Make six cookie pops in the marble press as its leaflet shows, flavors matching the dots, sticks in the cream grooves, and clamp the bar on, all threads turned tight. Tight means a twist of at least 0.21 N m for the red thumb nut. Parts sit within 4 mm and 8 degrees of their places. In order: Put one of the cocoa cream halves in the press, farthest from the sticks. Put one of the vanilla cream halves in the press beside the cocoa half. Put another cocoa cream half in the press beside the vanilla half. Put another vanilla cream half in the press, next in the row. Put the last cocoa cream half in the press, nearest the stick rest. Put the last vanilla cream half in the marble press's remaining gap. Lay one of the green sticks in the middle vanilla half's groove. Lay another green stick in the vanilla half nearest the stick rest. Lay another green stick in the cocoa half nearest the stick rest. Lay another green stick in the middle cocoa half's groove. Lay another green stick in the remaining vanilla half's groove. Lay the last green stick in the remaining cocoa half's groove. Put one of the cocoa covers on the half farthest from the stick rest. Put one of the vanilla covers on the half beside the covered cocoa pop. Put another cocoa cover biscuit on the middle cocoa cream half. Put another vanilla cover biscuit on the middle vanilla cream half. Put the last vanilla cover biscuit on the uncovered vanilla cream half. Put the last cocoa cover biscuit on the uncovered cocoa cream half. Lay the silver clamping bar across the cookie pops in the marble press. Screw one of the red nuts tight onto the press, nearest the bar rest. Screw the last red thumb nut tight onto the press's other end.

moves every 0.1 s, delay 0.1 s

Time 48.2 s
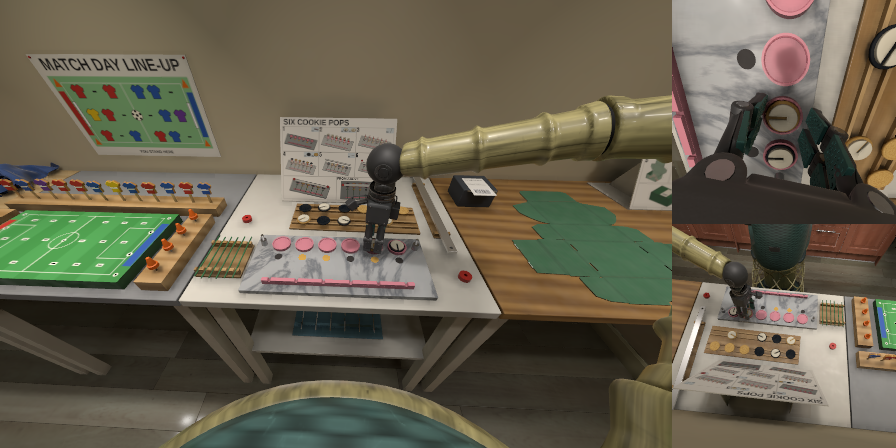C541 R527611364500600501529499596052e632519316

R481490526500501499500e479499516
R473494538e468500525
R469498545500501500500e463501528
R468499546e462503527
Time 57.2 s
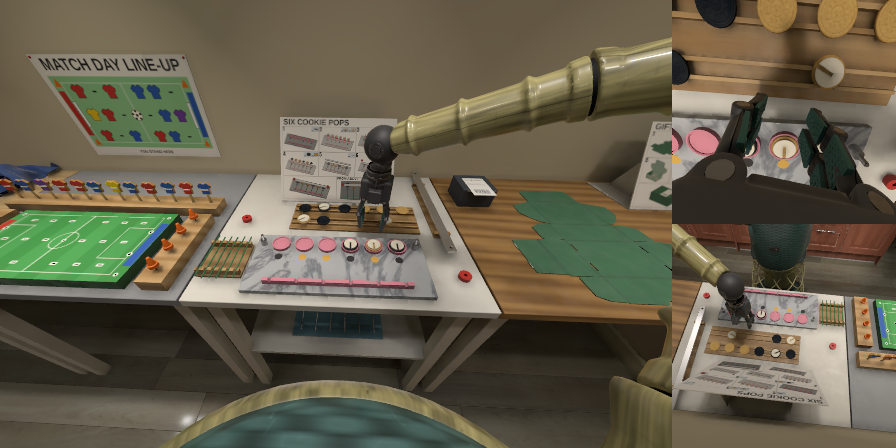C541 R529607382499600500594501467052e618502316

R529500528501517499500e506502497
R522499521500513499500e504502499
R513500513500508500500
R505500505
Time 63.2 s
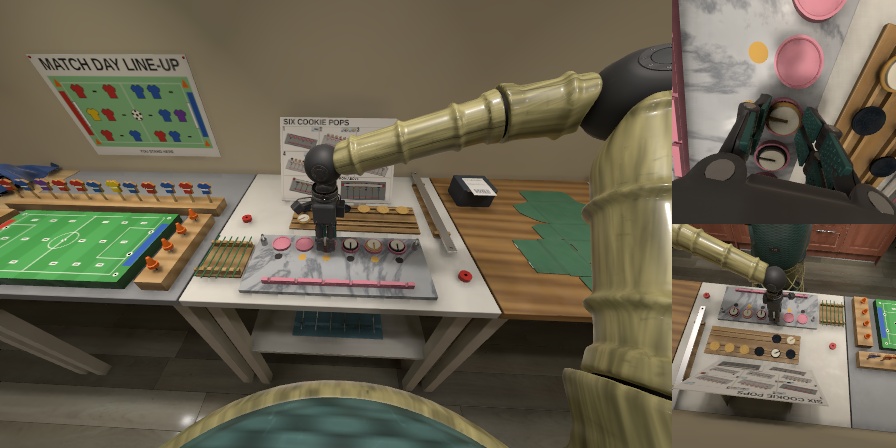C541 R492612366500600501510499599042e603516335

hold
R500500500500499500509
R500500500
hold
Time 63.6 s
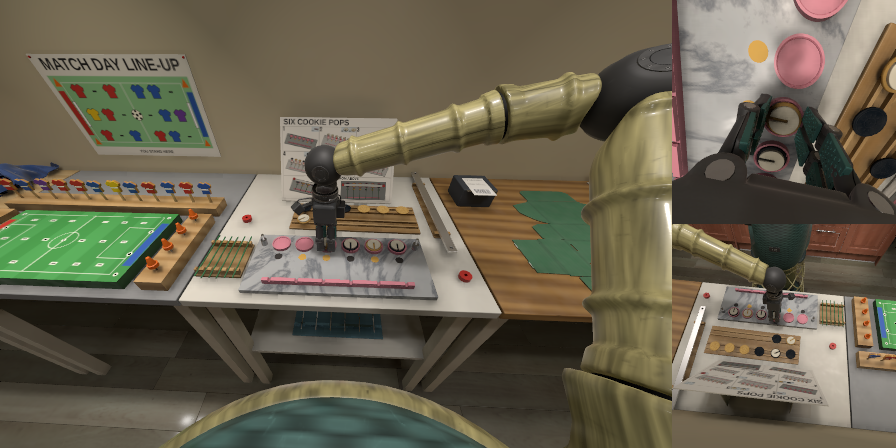C541 R492613366499600501509499600052e603516335

hold
hold
R500495500
R499490501500502500500
R499488508500509500500e498497499
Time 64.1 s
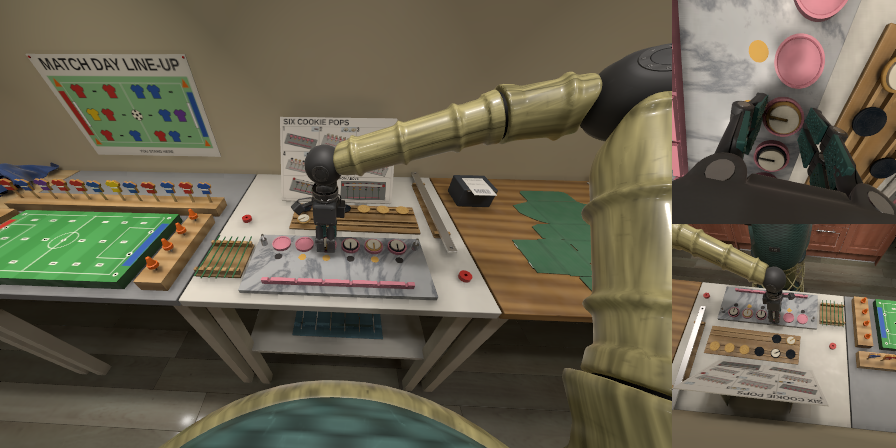C541 R492612366499600501509499600051e603516334

R498489518500517500500e495496500
R497492530500525500500e489495502
R496495539500532500500e483495504
R495498543500535500500e481496505
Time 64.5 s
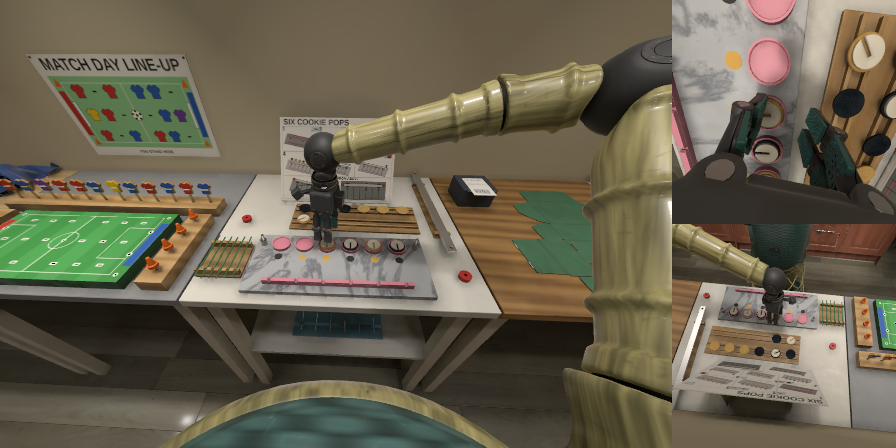C541 R492607376500600501539499592051e598513335

R495500544500536500500e479497507
R496500544501536500500e478498507
R496500544501535500500e477498507
R496500543501534500500e476500507
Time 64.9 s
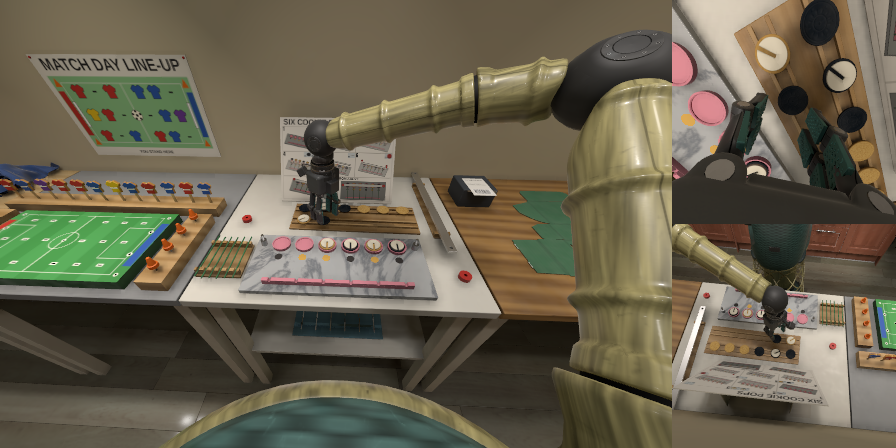C541 R490607393500600500578500563051e591513337

R496500541501533500500e477501507
R496500532501526500500e481502506
R498499523501519500500
R499499512501510500500
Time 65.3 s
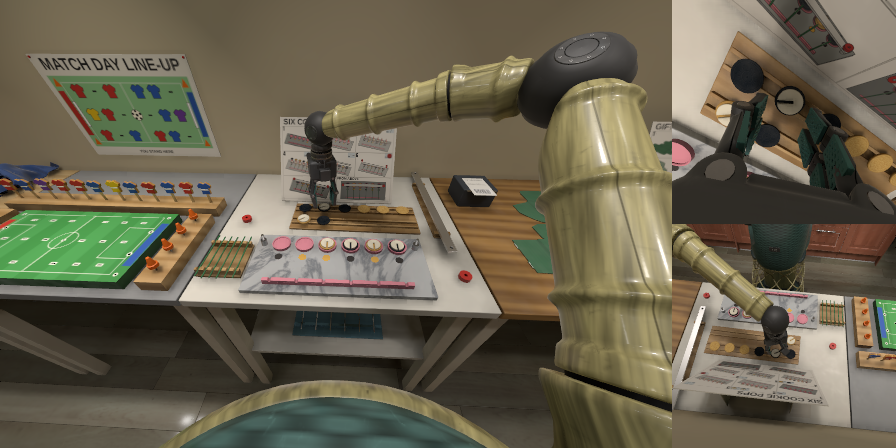C541 R489607410500600500598500520051e581513341

R499500504501503500500
hold
hold
R501506498
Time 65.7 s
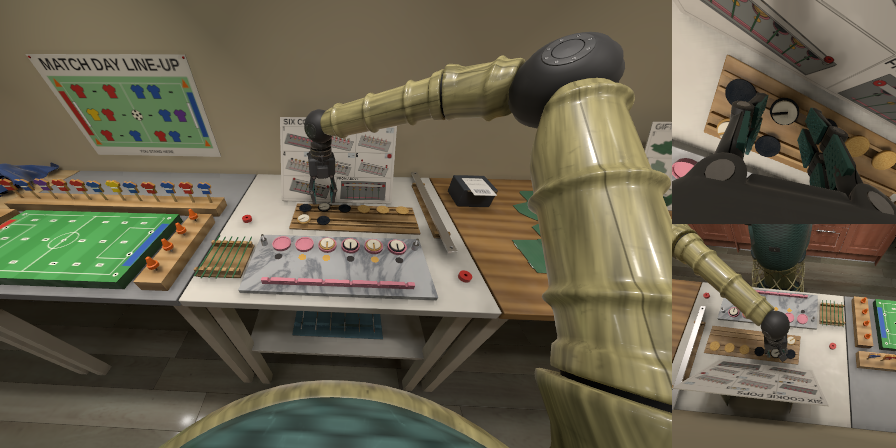C541 R489607413500600501599500511051e579513341

R502513498
R501515498
R500513499
R500509499
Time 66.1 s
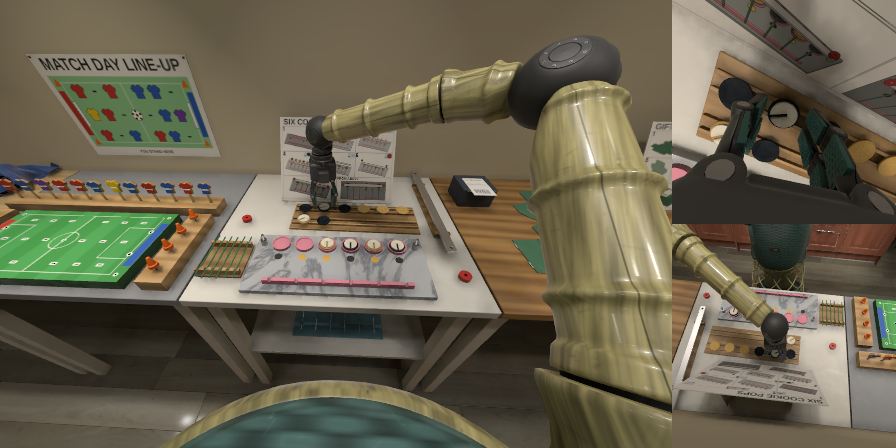C541 R489612413500600501599500511051e579515342

R501506500
R500504500e503505502
R500503500e502505502
R500501500
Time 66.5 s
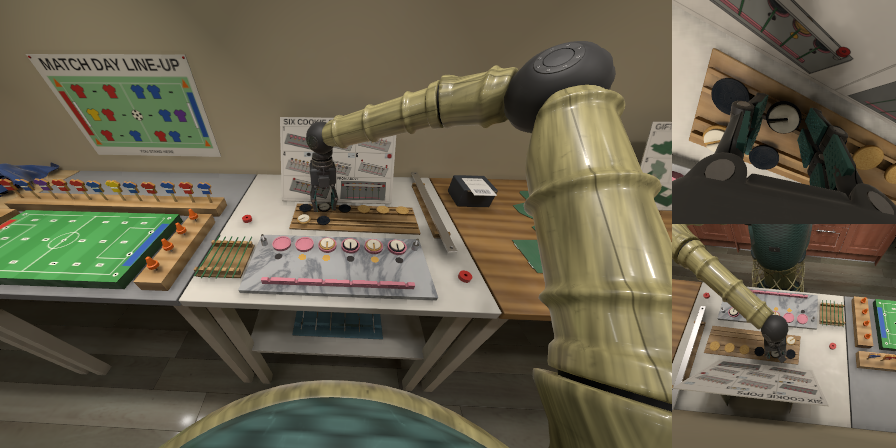C541 R489615413500600501599500511051e580517343

hold
hold
hold
R500500500500500500488
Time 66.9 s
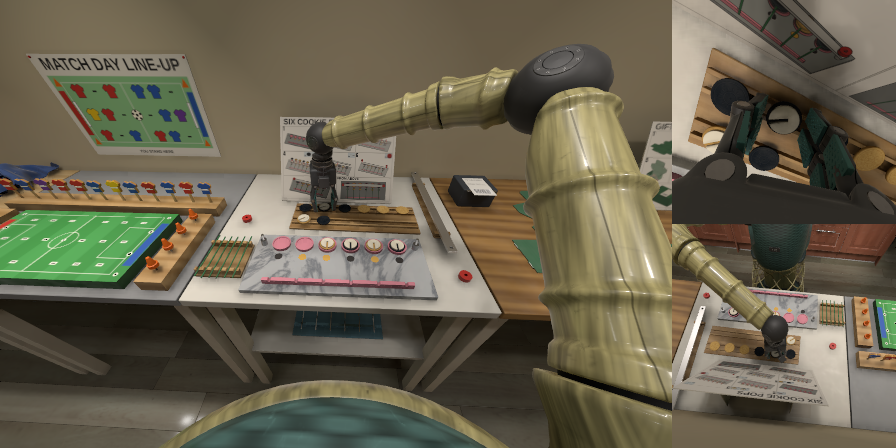C541 R489615413500600501599500511051e579516343

hold
hold
hold
hold
hold
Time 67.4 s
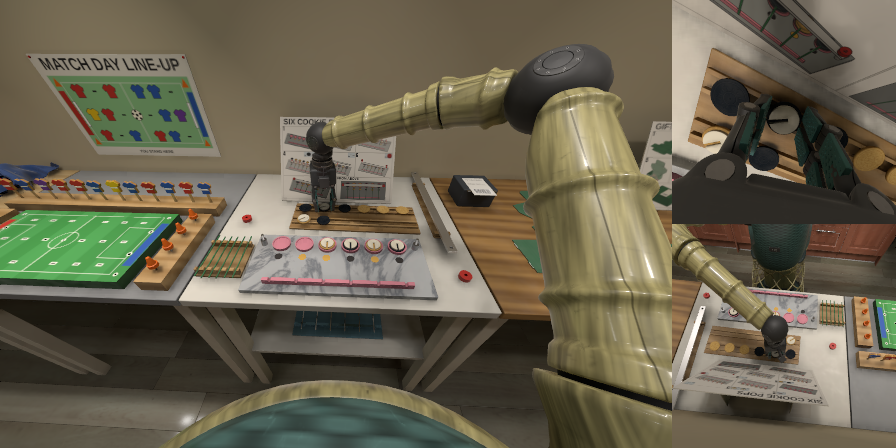C541 R489615413500600501599500511042e579516343

R500495500
R499489499500499500500
R498480497500494500500
R495474492500487500500
R486477478500480500500e503492495
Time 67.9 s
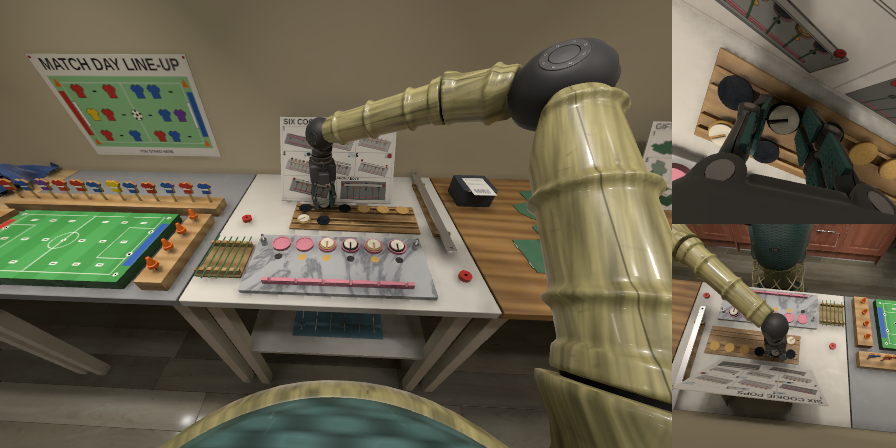C541 R489609412500600501598500518042e580513341

R476483464500475500500e501493496
R471491456500473500500e496493497
R470497453500473499500e493495499
R469500453499472499500e491498501
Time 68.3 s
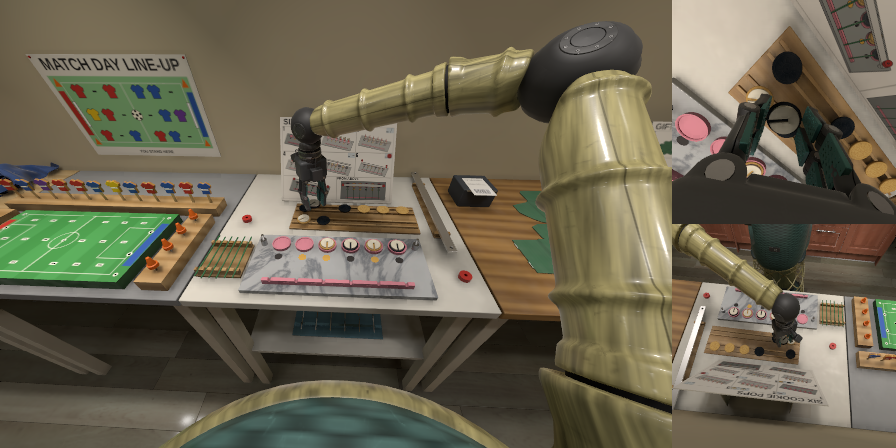C541 R478602396500600501585499553042e579510339

R469501454499472500500e489499502
R471501455499474500500e489500502
R473500458499476500500e488500502
R479500467499480500500e489501502
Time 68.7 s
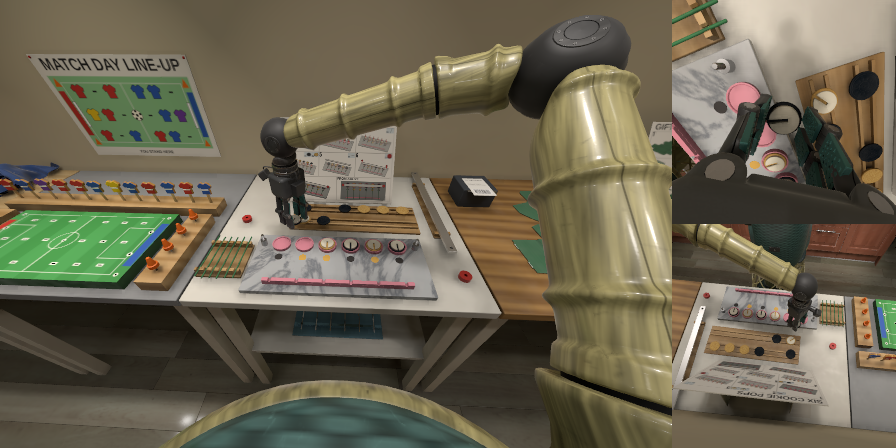C541 R466603378500600501560499580042e575509340

R485500477499486500500e492501502
R492500487499493501500e496502502
hold
R500500500500500500500
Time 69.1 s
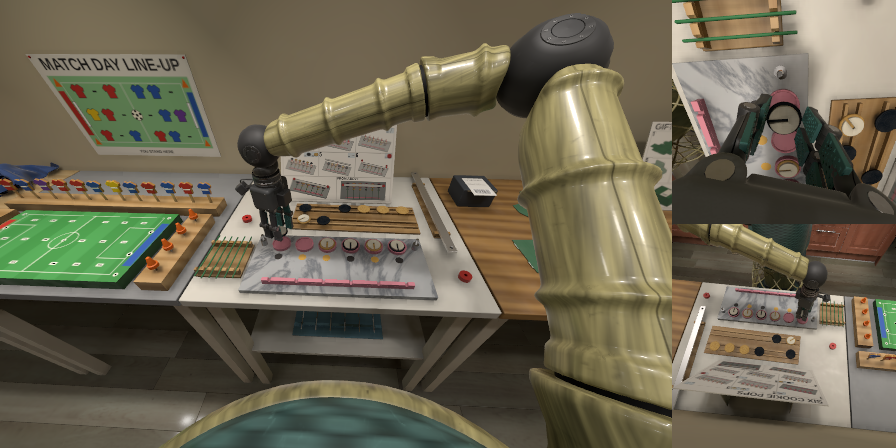C541 R459602367500600501540499591042e571509341

hold
R500501500
R500509500
R499516500500499500500
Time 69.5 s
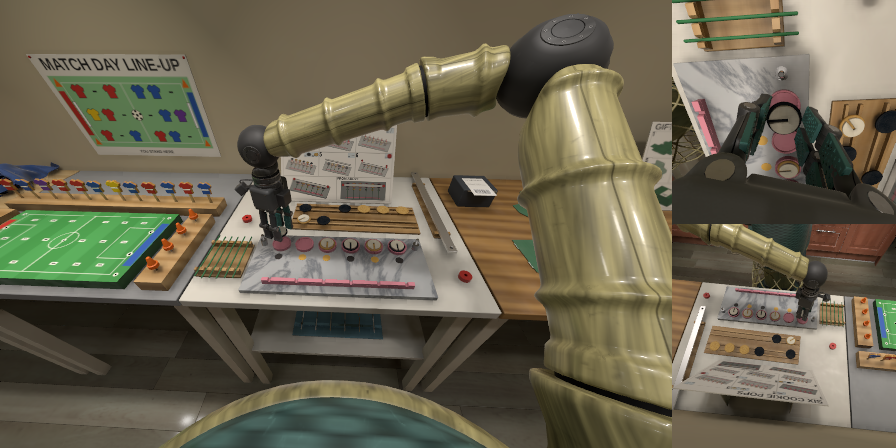C541 R459603367500600501540499591042e571509341

R499517500500498500500
R499515500e499510506
R500512500
R500509500
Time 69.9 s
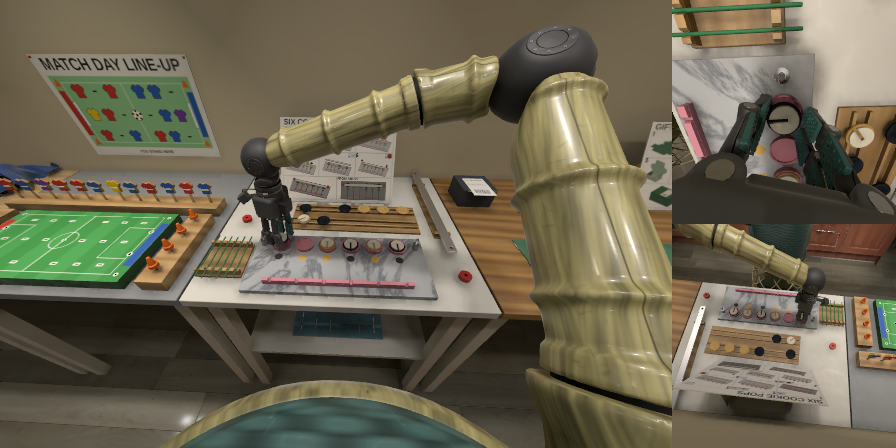C541 R459610367500600501539499592042e570512343

R500505500
R500502500
R500501500
hold
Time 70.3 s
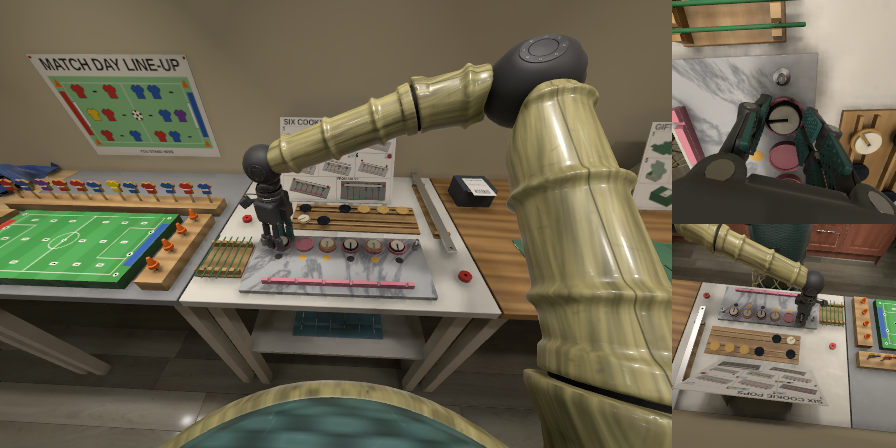C541 R459613367500600501539499592042e570514343

hold
hold
R500500500500500500509
hold
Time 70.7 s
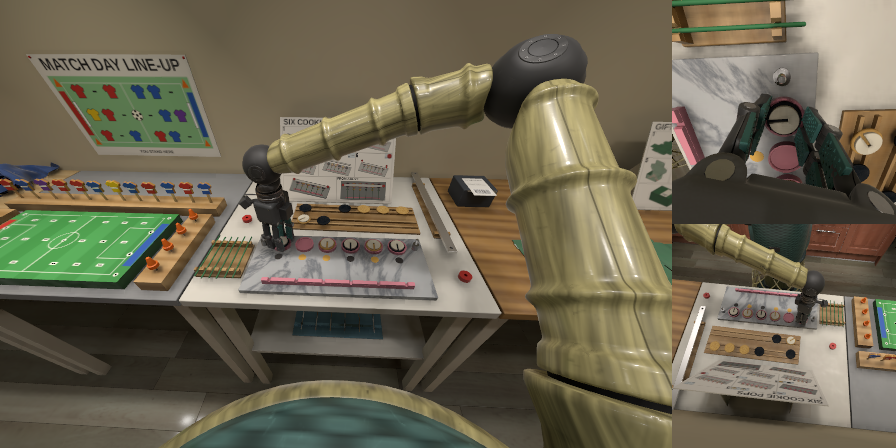C541 R459613367500600501539499592042e569514343

hold
hold
R500497500
R500492500
R500487501500503500500
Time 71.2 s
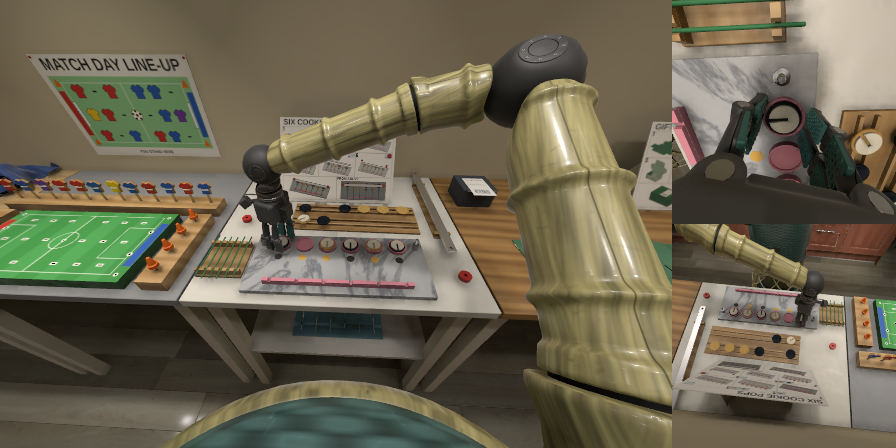C541 R459612367500600501539499592051e570514343

R501484502500510500500
R504483508500518500500e503490493
R508485519500525500500e505491494
R512490527500529501500e504492494
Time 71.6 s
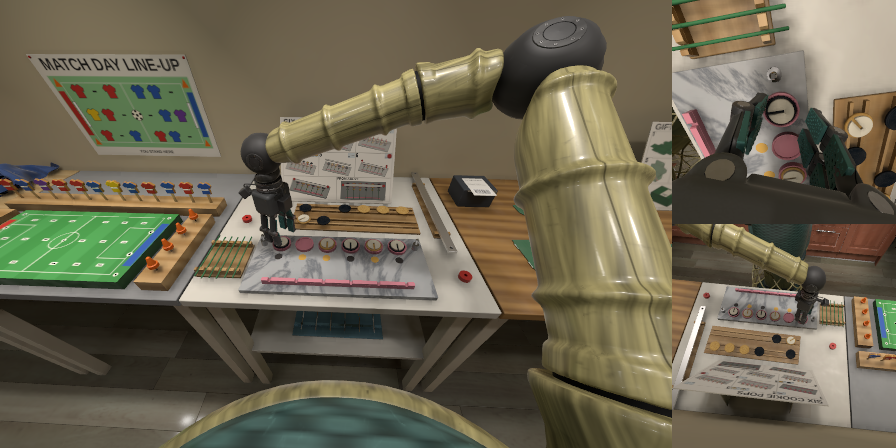C541 R460606369500600501552499585051e570509341

R513495530500530500500e502493495
R513499530500530500500e500495497
R513501531500530500500e499496498
R513504530500530500500e498498499
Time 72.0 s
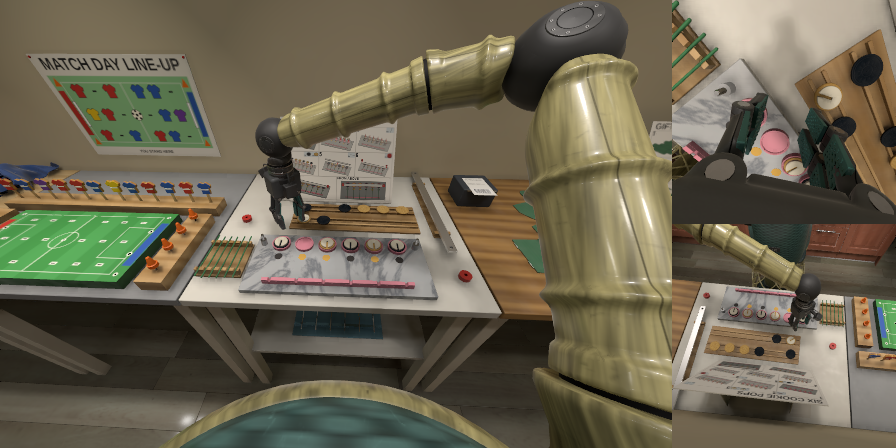C541 R466603383500600500587500548051e571506339

R512506528501529500500e497499500
R510507523501525500500
R508507517500518500500
R505505511500511500500
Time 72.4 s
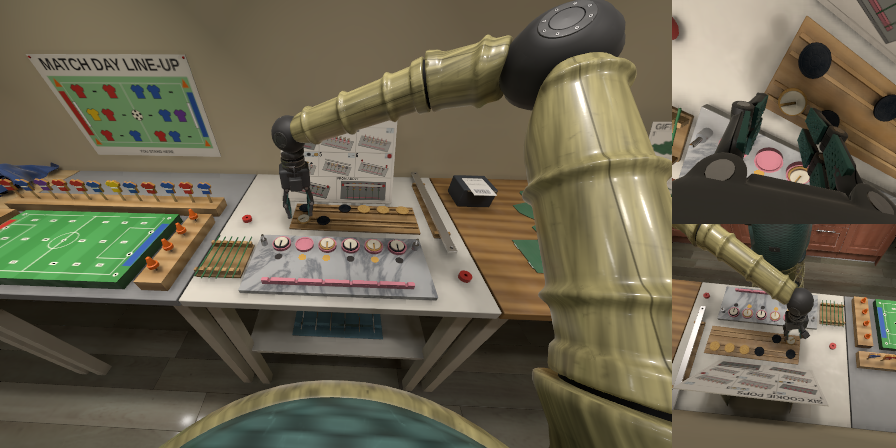C541 R471606394500600501599500513051e570506339

hold
R500500500501501500500
hold
hold
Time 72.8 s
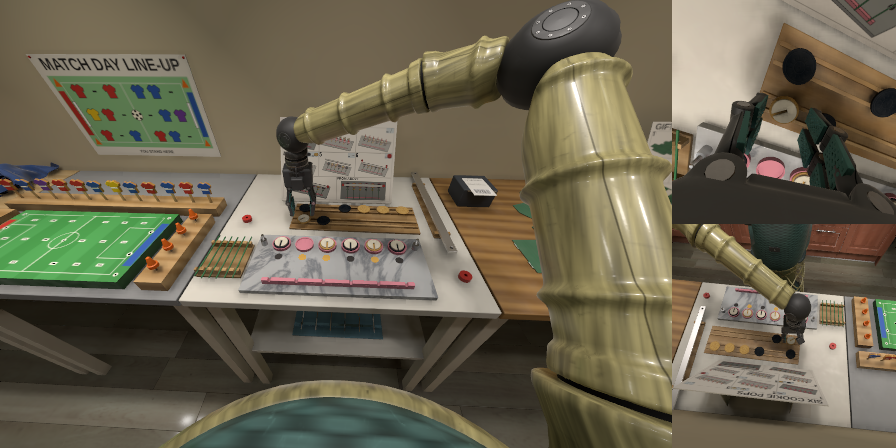C541 R472607397499600501600501503051e569506339

R500507500
R500513500
R500515499e499508505
R500513499
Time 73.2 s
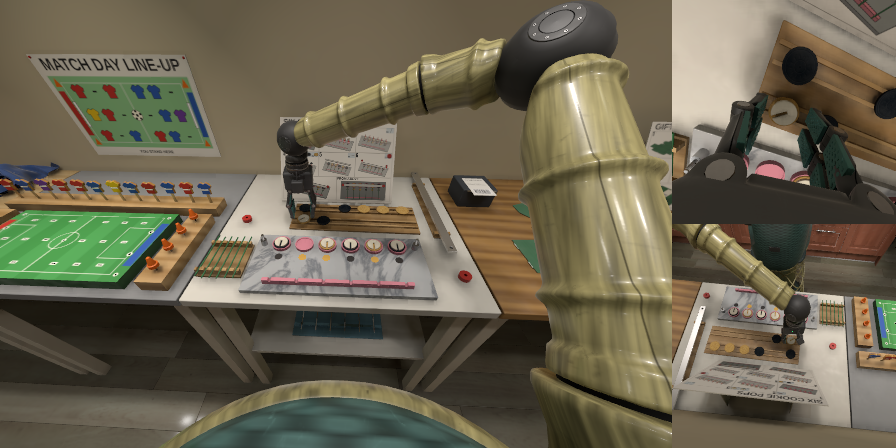C541 R472610397500600501600500503051e569507339

R500509500
R500506500
R500504499
R500503499
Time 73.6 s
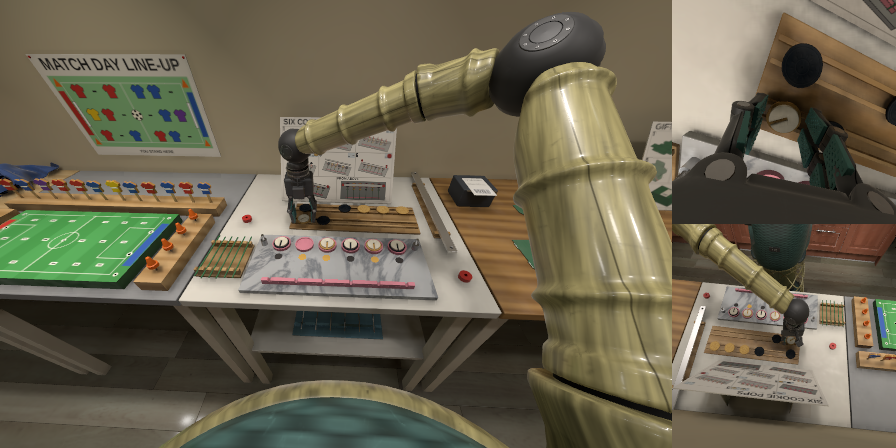C541 R472614397500600501600500503051e569509341

hold
hold
hold
R500499500500500500488
hold
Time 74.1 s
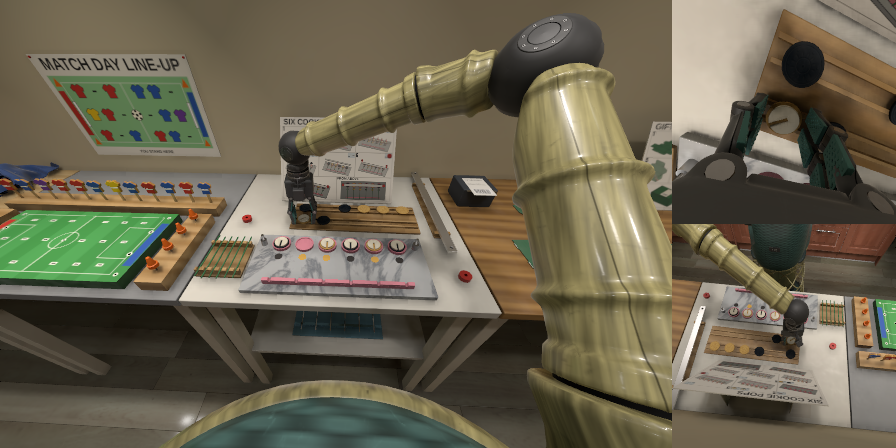C541 R472615396500600501600500503051e569509341

hold
hold
hold
hold
R500495500
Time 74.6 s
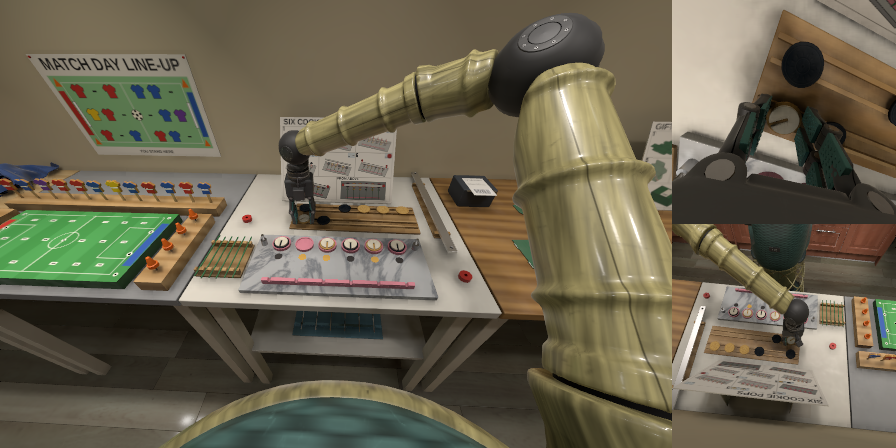C541 R472615396500600501600500503042e569509341

R500490499500499500500
R500486495500493500500
R501485489500486499500e509497497
R503489478500479499500e515498497
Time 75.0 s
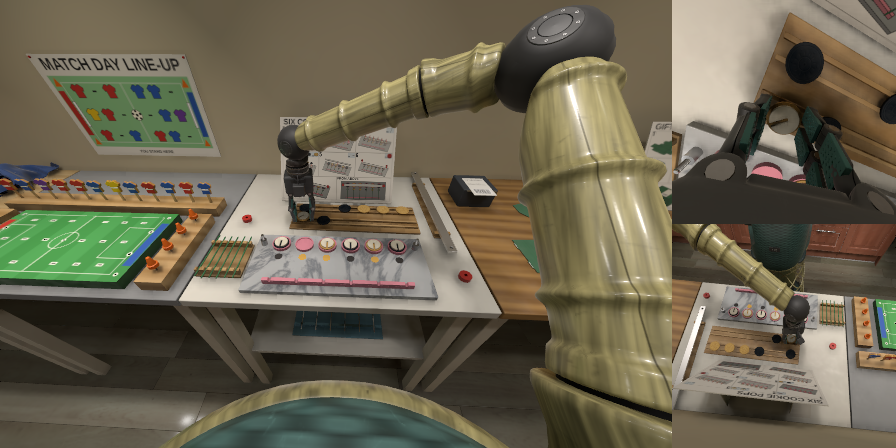C541 R473610394500600501599500514042e571507339

R504494469499474500500e519499496
R505496464499471500500e519499495
R505498463499470500500e519500496
R505500464499471500500e517501497
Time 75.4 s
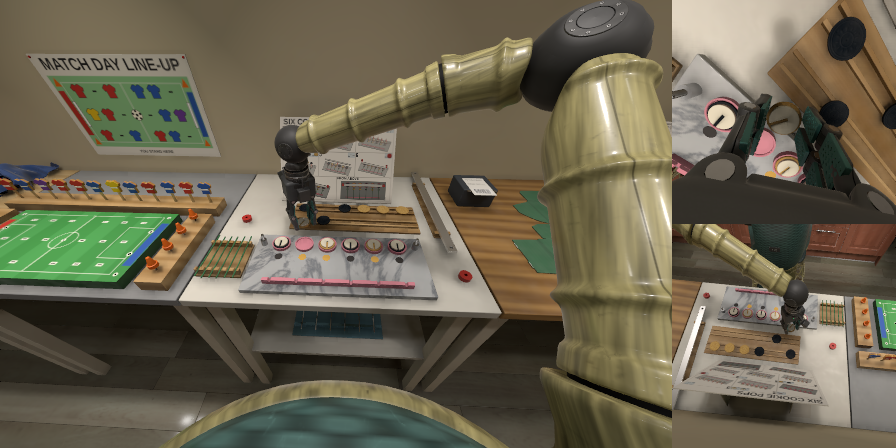C541 R474607381500600501587500549042e577506338

R504500466499474499500e515503498
R503500473500479499500
R502500481500485500500
R501501491499492500500
